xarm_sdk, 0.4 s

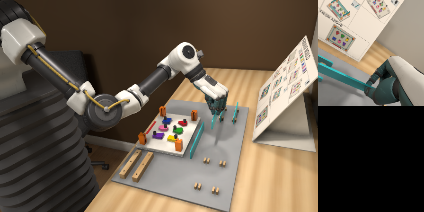R 435 -545 119, 1 -1 -100, 23 -97 1, 0, tips 15 40 124, 17 54 125, 6 44 65, -10 41 58, -22 41 52. Base. Camera -186 -914 559, 60 63 -49, 68 -73 -10
arm.set_servo_cartesian([435.2, -545.2, 118.6, 179.6, -0.3, 13.4])
arm.set_gripper_position(0)
arm.move_thumb(15.0, 39.6, 123.9)
arm.move_index(16.6, 53.5, 125.1)
arm.move_middle(6.5, 43.8, 64.7)
arm.move_ring(-9.6, 40.9, 57.6)
arm.move_little(-21.5, 40.6, 52.3)
base.move(0.0, 0.0, 0.0)

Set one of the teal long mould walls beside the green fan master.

arm.set_servo_cartesian([432.6, -537.6, 116.4, 180.4, -0.1, 13.3])
arm.move_thumb(16.2, 51.0, 119.8)
arm.move_index(18.5, 42.9, 121.0)
arm.move_middle(6.5, 44.8, 62.4)
arm.move_ring(-9.9, 42.8, 55.8)
arm.move_little(-21.3, 41.0, 51.4)
base.move(0.1, 0.1, 0.0)
